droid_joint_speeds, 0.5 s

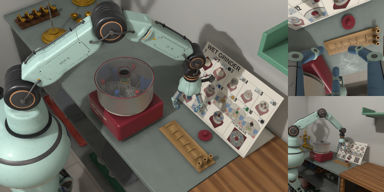R joints 25 45 80 3 51 113, 535 -248 173, 0 1 -100, -76 -65 0, 63, tips 0 -39 146, 34 20 146, -34 20 146. Torso joints 312. Base. Camera -258 -1009 1365, 41 55 -73, 80 -60 0

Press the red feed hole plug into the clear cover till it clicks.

[0.11, 0.60, -0.79, 0.00, 0.20, 0.10, 0.56, 0.000, 0.000, 0.000, 0.000, 0.000, 0.000, 0.000, 0.000, 0.000, 0.000, 0.000, 0.000, 0.000]
